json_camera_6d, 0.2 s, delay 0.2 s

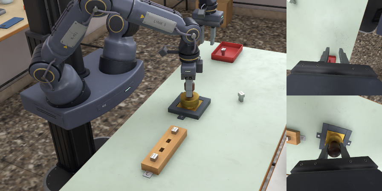R 161 -19 1326, 7 84 54, 17 -54 82, 35. L 251 -214 1494, 7 84 54, -88 -20 44, 32. Base. Camera 782, -7 -84 -54
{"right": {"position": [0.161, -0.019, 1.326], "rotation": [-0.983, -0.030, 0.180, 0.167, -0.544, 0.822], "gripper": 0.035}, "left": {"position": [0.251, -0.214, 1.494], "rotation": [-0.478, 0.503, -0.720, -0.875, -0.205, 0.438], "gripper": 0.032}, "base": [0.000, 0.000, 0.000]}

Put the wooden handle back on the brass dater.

{"right": {"position": [0.161, -0.019, 1.327], "rotation": [-0.500, -0.436, 0.748, 0.863, -0.326, 0.387], "gripper": 0.025}, "left": {"position": [0.251, -0.214, 1.494], "rotation": [-0.478, 0.501, -0.722, -0.875, -0.204, 0.438], "gripper": 0.032}, "base": [0.000, 0.000, 0.000]}
